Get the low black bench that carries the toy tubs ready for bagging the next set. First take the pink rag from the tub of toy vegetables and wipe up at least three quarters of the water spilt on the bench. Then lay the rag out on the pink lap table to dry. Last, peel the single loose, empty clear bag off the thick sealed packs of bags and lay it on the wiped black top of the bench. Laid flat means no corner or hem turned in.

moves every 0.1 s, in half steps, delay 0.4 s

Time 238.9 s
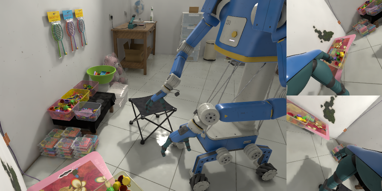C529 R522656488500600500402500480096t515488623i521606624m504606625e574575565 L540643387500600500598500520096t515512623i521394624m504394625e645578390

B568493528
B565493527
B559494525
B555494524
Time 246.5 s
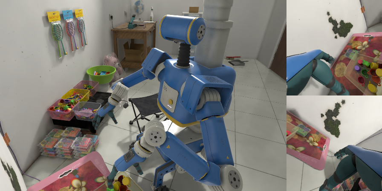C529 R454656450500600500408500460096t515488623i521606624m504606625e465636538 L493644356500600500592500540096t515512623i521394624m504394625e583642354

Rm502456455
Ri498500500m502480465 L500496500
hold
Rm500498493
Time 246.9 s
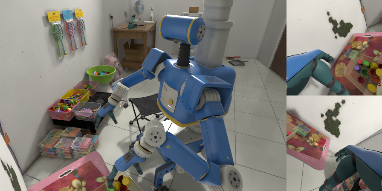C529 R454656450500600500408500460082t515488623i518606624m504564613e465636538 L493644356500600500592500540096t515512623i521394624m504394625e583642354

Rm500499495
R493498507t500510501i499490501
R475496517t500512501i499489501
R451496533t500514501i500486501
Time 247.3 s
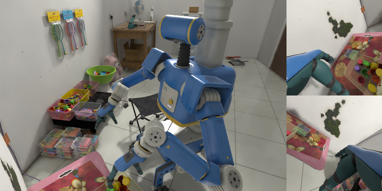C529 R454656450500600500408500460072t515488623i516605624m506544578e465636538 L493644356500600500592500540096t515512623i521394624m504394625e583642354

R428496547t500512500i500488500
R412496558t500504501i500495501
R404494563t500517500i501484500m500500498
R402494564t500504500i500496500m500501500
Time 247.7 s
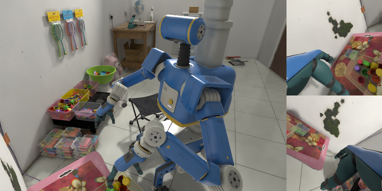C529 R451656452500600500408500460056t515498624i515595625m506543574e465636540 L493644356500600500592500540096t515512623i521394624m504394625e583642354

R399492564t501517498i501483498m500500498
R401494565t500496499i500505499m500500501
R401494565i500506500
R405496570500502504500
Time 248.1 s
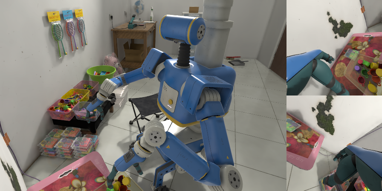C529 R430656465500600500408500460033t515513625i516579626m506543573e467629555 L493644356500600500592500540096t515512623i521394624m504394625e583642354

R415500577499506509500
R426506586498512515500
R436510595497518524500
R447512601495520530500
